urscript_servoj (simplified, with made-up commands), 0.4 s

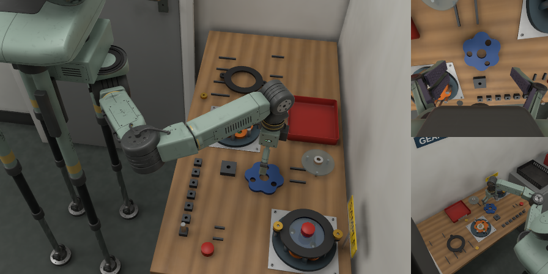R joints 63 102 -81 96 -76 98 -139, 725 -122 106, -1 1 -100, -12 -99 -1, 120. Torso joints 593. Base. Camera 666 -957 1140, -10 65 -76, 99 15 0
servoj([1.1040, 1.7888, -1.4077, 1.6732, -1.3263, 1.7081, -2.4190])
rq_move(0)
set_torso([0.593])
set_base([0.000, 0.000, 0.0000])

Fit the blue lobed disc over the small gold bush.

servoj([1.1170, 1.7156, -1.4843, 1.7122, -1.4162, 1.6309, -2.4332])
set_base([0.000, 0.000, -0.0002])
